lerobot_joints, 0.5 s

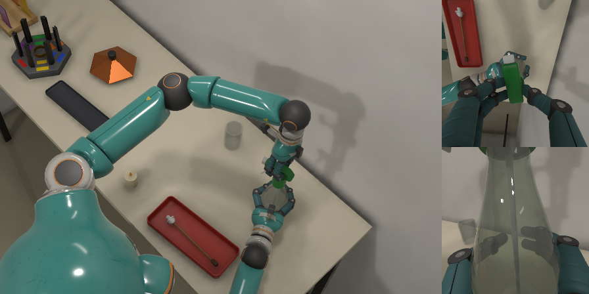R joints 51 2 -48 59 -140 -5 -96, 577 216 97, 62 79 0, 79 -62 -1, 20, tips 0 -21 139, 12 16 138, -12 17 138. L joints 98 51 -68 73 -84 99 72, 551 183 263, 1 0 -100, 89 46 0, 18, tips 0 17 145, 12 -21 147, -12 -16 146. Torso joints 481. Base. Camera 63 -516 1607, 22 50 -84, 94 -33 5
{"right_j1.pos": 51.1, "right_j2.pos": 2.1, "right_j3.pos": -48.2, "right_j4.pos": 59.3, "right_j5.pos": -140.3, "right_j6.pos": -4.7, "right_j7.pos": -96.3, "right_grip.pos": 16, "right_thumb_x.pos": 0.0, "right_thumb_y.pos": -20.8, "right_thumb_z.pos": 139.3, "right_index_x.pos": 11.5, "right_index_y.pos": 16.3, "right_index_z.pos": 138.4, "right_middle_x.pos": -11.5, "right_middle_y.pos": 16.8, "right_middle_z.pos": 138.4, "left_j1.pos": 97.9, "left_j2.pos": 50.5, "left_j3.pos": -68.2, "left_j4.pos": 73.3, "left_j5.pos": -84.0, "left_j6.pos": 98.8, "left_j7.pos": 71.8, "left_grip.pos": 14, "left_thumb_x.pos": 0.0, "left_thumb_y.pos": 16.6, "left_thumb_z.pos": 144.9, "left_index_x.pos": 11.5, "left_index_y.pos": -20.6, "left_index_z.pos": 146.6, "left_middle_x.pos": -11.5, "left_middle_y.pos": -15.9, "left_middle_z.pos": 145.6, "t1.pos": 481.2, "forward.pos": 0.0, "left.pos": 0.0, "turn_left.pos": 0.0}

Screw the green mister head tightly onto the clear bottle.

{"right_j1.pos": 52.8, "right_j2.pos": 3.3, "right_j3.pos": -51.5, "right_j4.pos": 58.0, "right_j5.pos": -138.3, "right_j6.pos": -7.1, "right_j7.pos": -94.6, "right_grip.pos": 4, "right_thumb_x.pos": 0.0, "right_thumb_y.pos": 8.1, "right_thumb_z.pos": 124.5, "right_index_x.pos": 11.5, "right_index_y.pos": -1.8, "right_index_z.pos": 129.8, "right_middle_x.pos": -11.5, "right_middle_y.pos": -1.2, "right_middle_z.pos": 129.6, "left_j1.pos": 97.5, "left_j2.pos": 50.4, "left_j3.pos": -67.4, "left_j4.pos": 73.0, "left_j5.pos": -84.2, "left_j6.pos": 99.4, "left_j7.pos": 47.3, "left_grip.pos": 3, "left_thumb_x.pos": 0.0, "left_thumb_y.pos": -13.8, "left_thumb_z.pos": 127.4, "left_index_x.pos": 11.5, "left_index_y.pos": 8.2, "left_index_z.pos": 133.9, "left_middle_x.pos": -11.5, "left_middle_y.pos": 4.4, "left_middle_z.pos": 136.6, "t1.pos": 480.6, "forward.pos": 0.0, "left.pos": 0.1, "turn_left.pos": 0.0}
